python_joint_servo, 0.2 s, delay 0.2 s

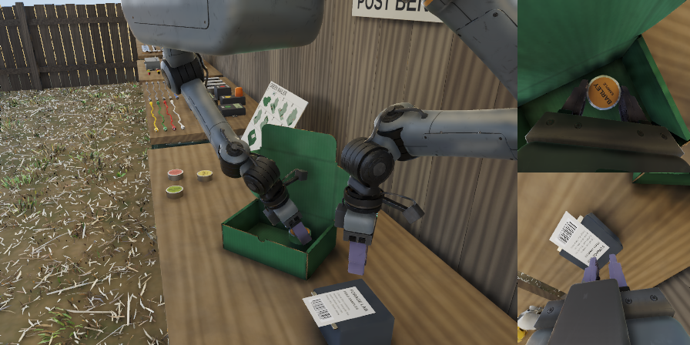R joints 32 42 -88 120 -74 -55 39, 180 -160 143, 0 -1 -100, 87 50 -1, 22. L joints 25 36 -105 97 23 -52 -114, 281 98 47, 48 -15 -87, -31 -95 0, 55. Torso joints 658. Base. Camera -356 -536 611, 57 72 -40, 78 -63 -2
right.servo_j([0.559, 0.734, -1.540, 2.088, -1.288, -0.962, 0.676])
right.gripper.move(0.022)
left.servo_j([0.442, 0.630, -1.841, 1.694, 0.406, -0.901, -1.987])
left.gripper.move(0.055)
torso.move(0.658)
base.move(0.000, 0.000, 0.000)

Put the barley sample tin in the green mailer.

right.servo_j([0.559, 0.735, -1.541, 2.088, -1.286, -0.962, 0.675])
left.servo_j([0.421, 0.590, -1.841, 1.595, 0.398, -0.846, -1.962])
left.gripper.move(0.070)
